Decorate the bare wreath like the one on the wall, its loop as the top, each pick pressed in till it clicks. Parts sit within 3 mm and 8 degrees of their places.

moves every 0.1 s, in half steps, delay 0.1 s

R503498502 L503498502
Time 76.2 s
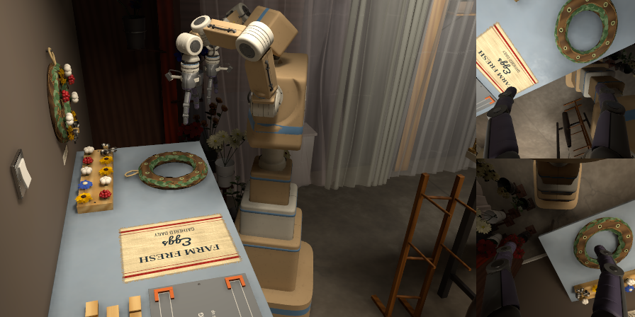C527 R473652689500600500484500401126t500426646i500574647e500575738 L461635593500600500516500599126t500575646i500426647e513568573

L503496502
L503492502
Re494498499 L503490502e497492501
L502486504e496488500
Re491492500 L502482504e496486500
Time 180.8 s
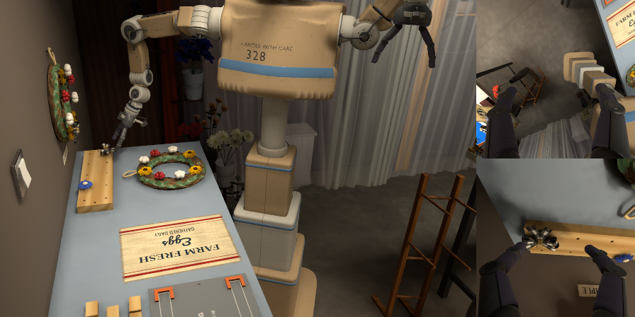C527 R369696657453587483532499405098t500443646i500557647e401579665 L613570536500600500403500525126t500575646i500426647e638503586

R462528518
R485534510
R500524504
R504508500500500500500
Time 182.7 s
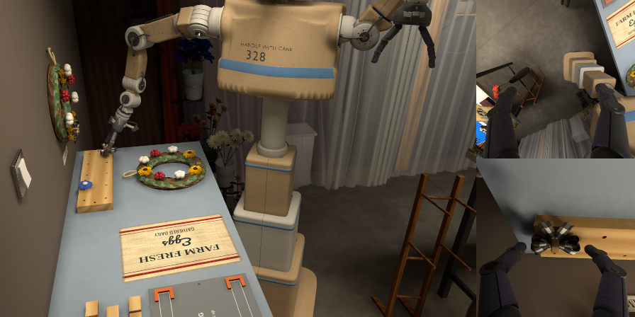C527 R360703661452587487527500404092t500446646i500555647e405587668 L613570536500600500403500525126t500575646i500426647e638504586

Rt500499500
Rt500512500i500474498
Rt500526497i500457492
R502500501t500532495i500453489
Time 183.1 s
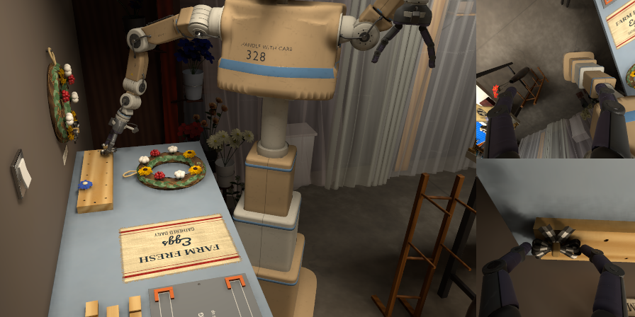C527 R360705661452587487527500404080t500451646i500548647e406589669 L613570536500600500403500525126t500575646i500426647e638504586

Rt500533493i500451485
Rt500536491
R502496504i500455485
R502476504
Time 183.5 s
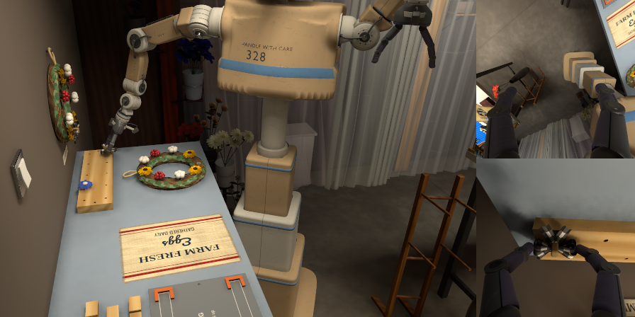C527 R360705661452587487527500404065t500457646i500539646e406589669 L613570536500600500403500525126t500575646i500426647e638504586

R502452501
R503430499
R508418498
R524430495
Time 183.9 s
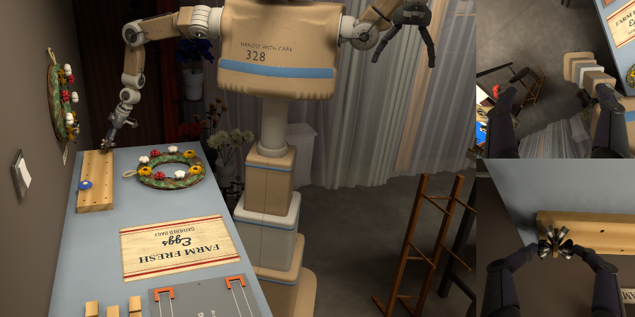C527 R360697661452587487527500404053t500464645i500534646e401580665 L613570536500600500403500525126t500575646i500426647e638504586

R543452490t500533490i500456482
R570474487
R595490483
R608498481
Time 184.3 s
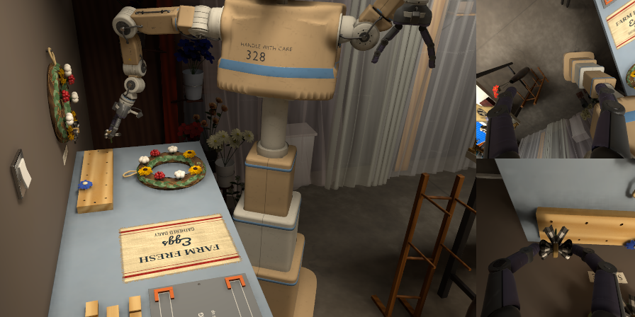C527 R368686659452587487526500404049t500467645i500533645e397571655 L613570536500600500403500525126t500575646i500426647e638504586

R611498478
R614498477e522538542
R617498476e528554552
R614500473e542572560
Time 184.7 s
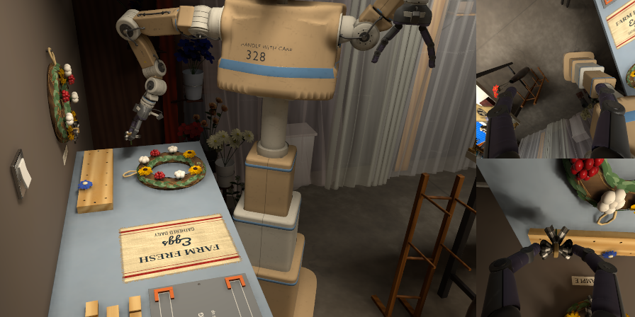C527 R391686655452587488526501403049t500468645i500533646e399575662 L613570536500600500403500525126t500575646i500426647e638503586

R614498477e564586578
R615498476e597596596
R615498480e636596609
R612498481e676582611
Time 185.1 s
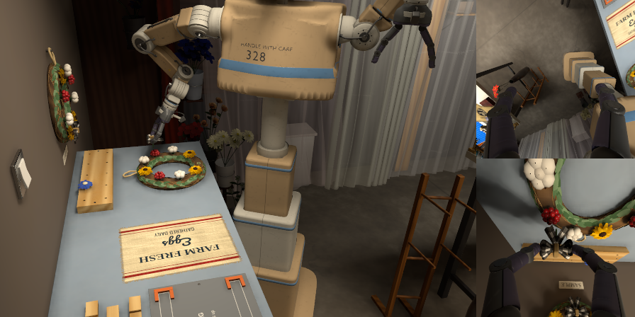C527 R416686649453587487526500403048t500468645i500533646e412592677 L613570536500600500403500525126t500575646i500426647e638504586

R612498481e702566594
R609496481e702546562
R610496477e694526532
R606498475e679506512
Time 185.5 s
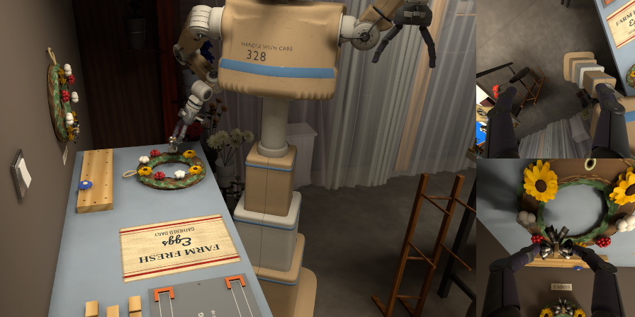C527 R440686645452587487526500403048t500468645i500533646e450606696 L614570536500600500403500525126t500575646i500426647e638504586

R598504477e658490497
R573520484e610490489
R549536491
R521538496
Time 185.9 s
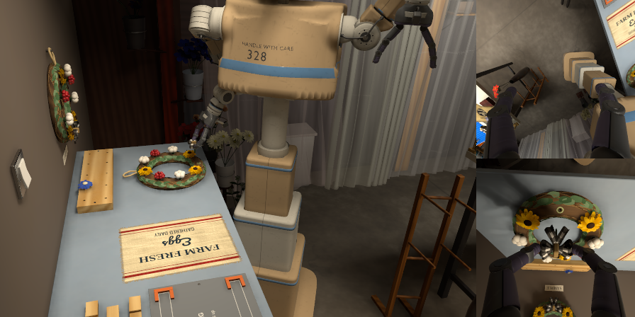C527 R460688641451586487526501404048t500468645i500533646e483607697 L614571536500600500403500525126t500575646i500426647e638503586

R504530500
R499516502
R500506500
Rt500530490i500455481
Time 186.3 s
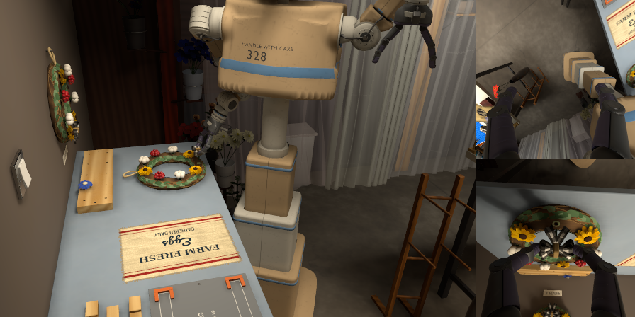C527 R462694640451586487527500404049t500467645i500533646e484609695 L613570536500600500403500525126t500575646i500426647e638503586

Ri500450478
hold
hold
hold
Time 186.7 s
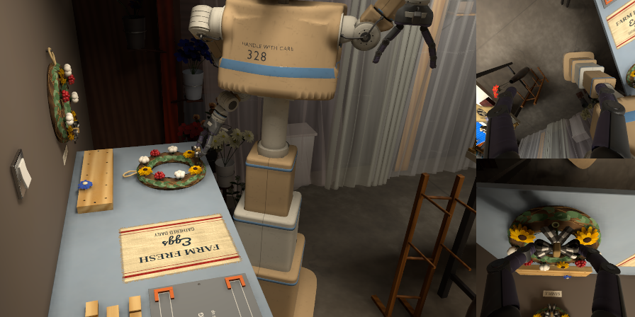C527 R463694640452587487527500404066t500460646i500543647e484609694 L614571536500600500403500525126t500575646i500426647e638503586

hold
R496500502
R495500502
R495500502
hold
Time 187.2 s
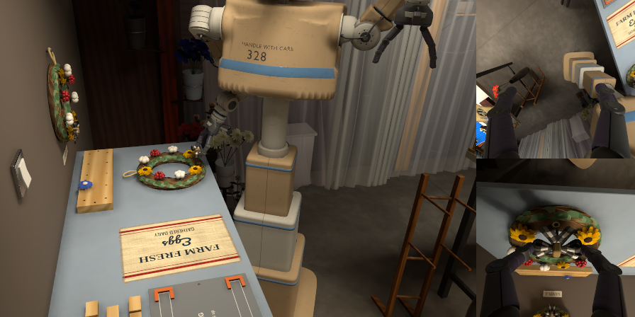C527 R462694640452587487527500404071t500458646i500545647e484609695 L614571536500600500403500525126t500575646i500426647e638503586

hold
hold
R499502502
R498504503
R498506503
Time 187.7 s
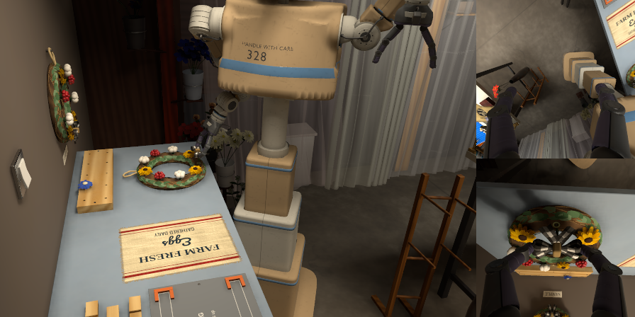C527 R462695640452587487527500404072t500457646i500546647e483609695 L614571536500600500403500525126t500575646i500426647e638503586

R496510502
R497512501
R499510502
R499512502
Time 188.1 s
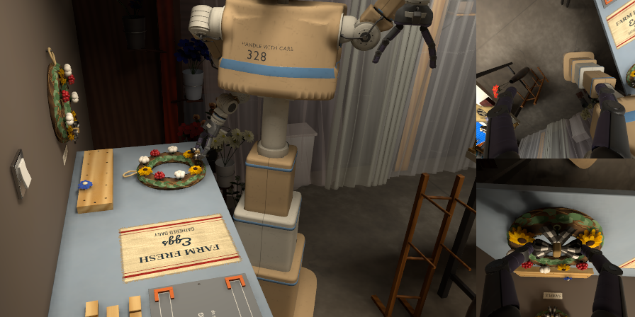C527 R462697641452587487527500404073t500457646i500547647e483610694 L614571536500600500403500525126t500575646i500426647e638503586

R497516501
R497522501
R499526502
R499530502
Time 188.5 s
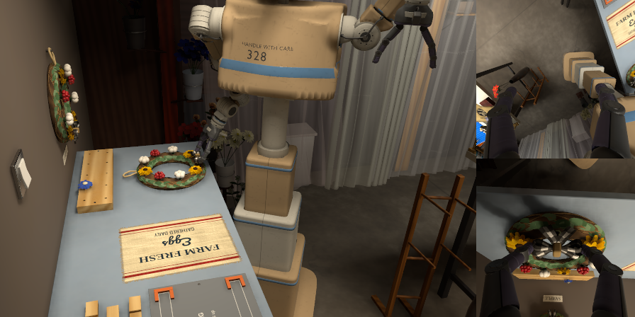C527 R462701641452586487527500404074t500457646i500547647e482612693 L614571536500600500403500525126t500575646i500426647e638503586

R497528501
R500516500
R497512501
R497502501
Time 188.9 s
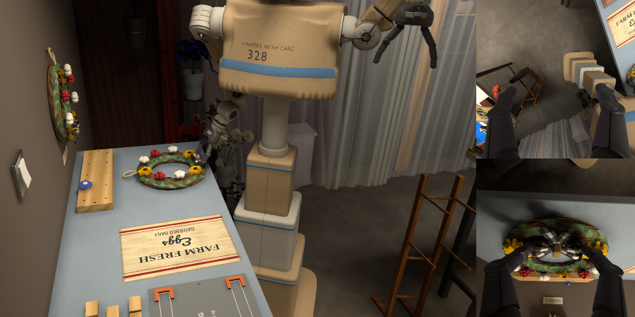C527 R462704641451586486526500404076t500456646i500548647e482613692 L614571536500600500403500525126t500575646i500426647e638503586

R497490501
R497490501
hold
hold
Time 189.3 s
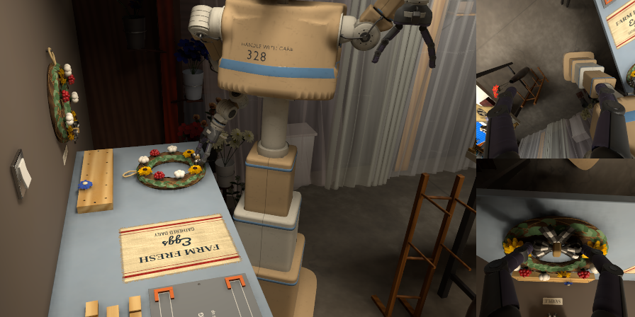C527 R462703641452587487527500404077t500455646i500548647e482613692 L613570536500600500403500525126t500575646i500426647e638503586

hold
R500500500t500533493i500451488
R500502500t500512499i500482499
R499486502t500499500i500501500
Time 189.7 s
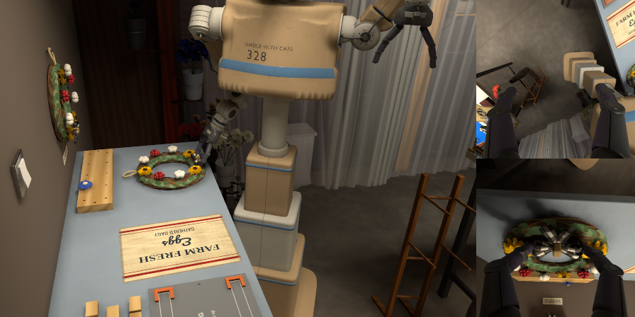C527 R462704641452587487527500404078t500455646i500550647e482613692 L614570536500600500403500525126t500575646i500426647e638503586

R498464503t500497500i500502500
R496444507t500496500i500503500
R491434516501498498500
R477442537503494495500t500496500i500499500
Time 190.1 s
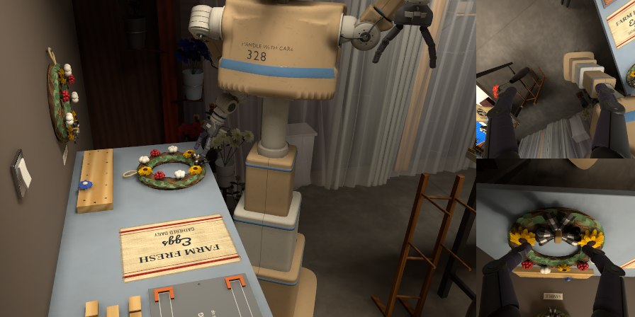C527 R462695642452587487527500404086t500451646i500553647e482610695 L614571536500600500403500525126t500575646i500426647e638503586

R462454559503488490500t500497500i500499500e407440551
R453460570504486489500e336448538
R452462576505484487500e292456502
R446462582506484485500e285450466
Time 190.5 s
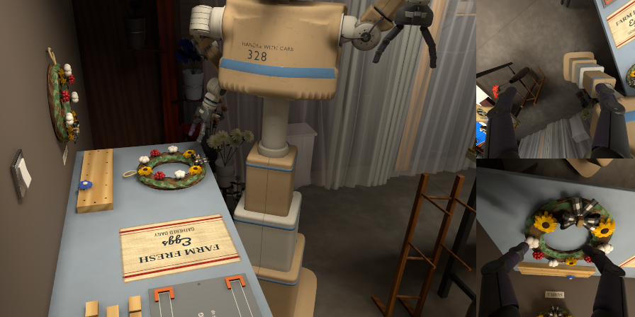C527 R454685654460590485535500406089t500447646i500553647e463599703 L614570536500600500403500525126t500575646i500426647e638503586

R445462584509484484500e304442437
R447462581508484486500e343440425
R450462575507486488500e380444423
R461470561506488490500e420454439
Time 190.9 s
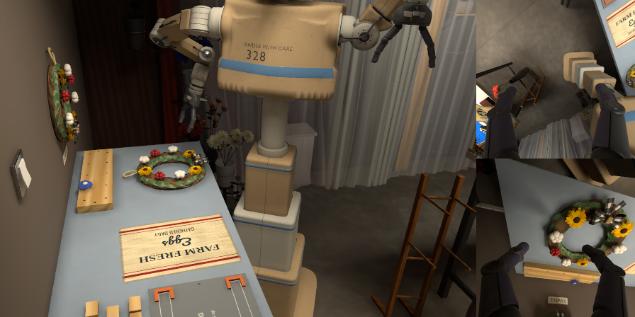C527 R443678671472595486546500411089t500447646i500553647e423587692 L613570536500600500403500525126t500575646i500426647e638504586

R474478543505492491500e451468456
R487488523e478486478
hold
hold
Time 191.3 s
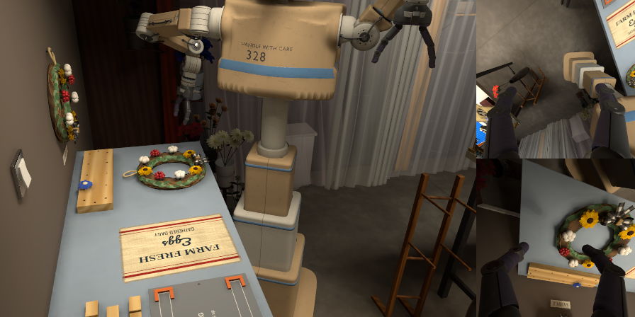C527 R438674679478597487550500413089t500447646i500553647e411580682 L613570536500600500403500525126t500575646i500426647e638504586

R502498501
hold
hold
hold
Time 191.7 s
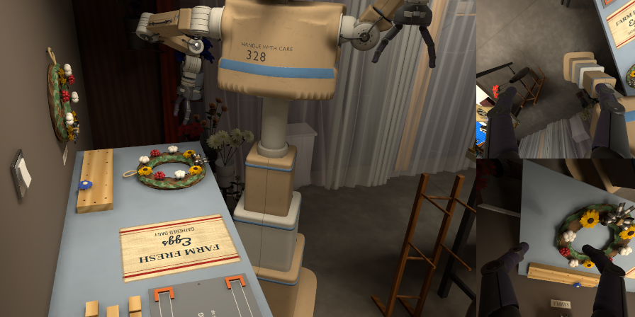C527 R438674679478597487550500413089t500447646i500553647e411580682 L613570536500600500403500525126t500575646i500426647e638504586

hold
hold
hold
hold
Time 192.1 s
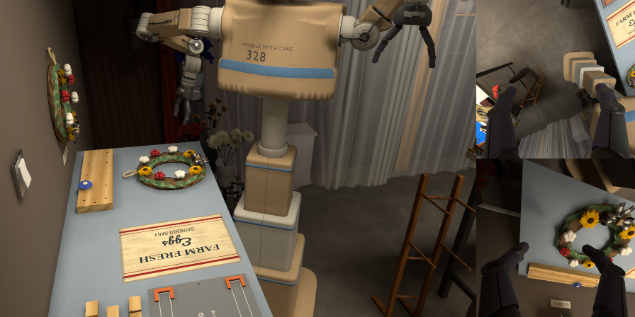C527 R438674679478597487550500413089t500447646i500553647e411580682 L613570536500600500403500525126t500575646i500426647e638504586

done
